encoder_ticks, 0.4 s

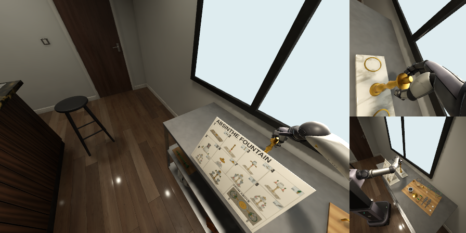R joints 134 86 44 84 76 55 -151, 495 -513 208, 0 0 -100, 90 -44 0, 43, tips 13 11 105, 20 67 105, 5 67 105, -8 34 56. Torso joints 826. Base. Head 0 41. Camera 134 -4 688, 76 0 -65, 0 -100 0
3576,3027,2549,3009,2914,2677,327,43,13,11,105,20,67,105,5,67,105,-8,34,56,826,0,0,2048,2046,2513

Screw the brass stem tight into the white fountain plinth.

3579,3032,2549,3016,2899,2679,342,21,13,20,104,20,60,105,6,60,105,-8,34,56,826,0,0,2048,2046,2513
